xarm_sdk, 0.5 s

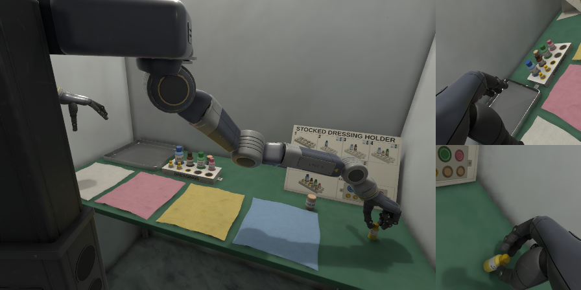R 142 -848 58, -7 -10 -99, 1 -100 10, 21, tips 15 28 124, 24 65 125, 6 65 126, -10 40 66, -22 39 60. L 432 172 289, 16 -20 -97, -60 76 -26, 96, tips 15 12 123, 21 -106 124, 4 -106 125, -13 -107 122, -28 -104 102. Base. Camera -436 -315 541, 93 -2 -36, -1 -100 3
right.set_servo_cartesian([141.9, -847.5, 58.1, 174.4, 3.8, 0.1])
right.set_gripper_position(189)
right.move_thumb(14.7, 28.4, 124.4)
right.move_index(23.9, 64.8, 125.3)
right.move_middle(6.5, 64.8, 125.5)
right.move_ring(-9.9, 40.1, 66.0)
right.move_little(-21.7, 39.2, 60.0)
left.set_servo_cartesian([432.1, 172.1, 288.7, -165.1, -0.2, -141.8])
left.set_gripper_position(850)
left.move_thumb(15.1, 12.0, 123.1)
left.move_index(21.1, -105.7, 124.2)
left.move_middle(4.0, -106.2, 125.3)
left.move_ring(-12.5, -106.9, 121.6)
left.move_little(-28.1, -104.4, 102.2)
base.move(0.0, 0.0, 0.0)

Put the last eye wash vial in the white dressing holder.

right.set_servo_cartesian([141.8, -847.5, 58.0, 174.5, 3.8, 0.1])
right.set_gripper_position(35)
right.move_thumb(14.8, 36.9, 124.4)
right.move_index(23.9, 55.2, 125.4)
right.move_middle(6.5, 53.8, 125.6)
right.move_ring(-10.0, 40.1, 65.9)
right.move_little(-21.7, 39.4, 59.7)
left.set_servo_cartesian([432.3, 172.2, 288.6, -165.1, -0.2, -141.8])
base.move(0.0, -0.1, 0.0)
